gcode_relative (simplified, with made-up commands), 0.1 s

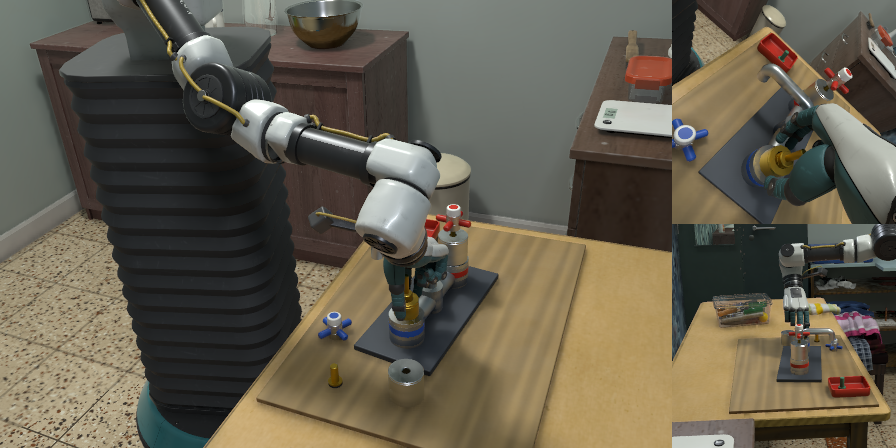R 455 -454 89, 0 0 -100, 22 98 0, 42, tips 15 18 125, 24 75 125, 6 75 126, -10 40 66, -21 39 60. Base. Camera 512 -1253 682, -16 85 -50, 99 15 -7

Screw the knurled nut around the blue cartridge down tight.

G91 G1 X0.0 Y0.0 Z0.0 A0.2 B-0.1 C0.0 S41.9
